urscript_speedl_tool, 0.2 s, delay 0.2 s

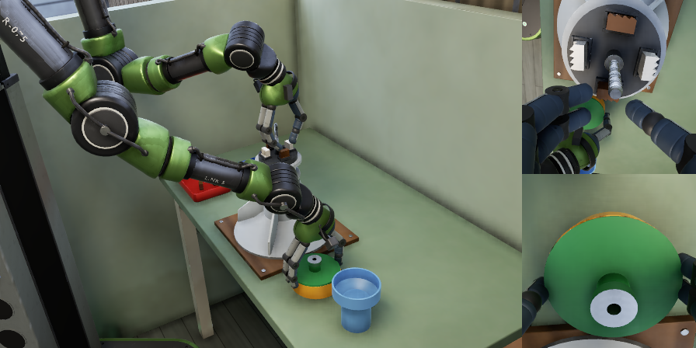R 61 715 883, 0 100 0, -89 0 -46, 100, tips 0 -57 145, 12 60 147, -12 60 147. L 12 488 1060, 2 100 -6, 85 1 52, 28, tips 0 23 145, 12 -22 147, -12 -22 147. Base. Camera 759, -4 47 88, 100 8 0

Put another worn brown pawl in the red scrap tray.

speedl(in_tool([0.000, 0.000, 0.000, 0.00, 0.00, 0.00]), a=5) # right
rq_move(84) # right
set_thumb([0.000, 0.000, 0.000]) # right
set_index([0.000, 0.000, 0.000]) # right
set_middle([0.000, 0.000, 0.000]) # right
speedl(in_tool([0.002, 0.001, 0.031, 0.00, 0.00, 0.00]), a=5) # left
rq_move(199) # left
set_thumb([0.000, 0.000, 0.000]) # left
set_index([0.000, 0.000, 0.000]) # left
set_middle([0.000, 0.000, 0.000]) # left
set_base([0.000, 0.000, 0.00])
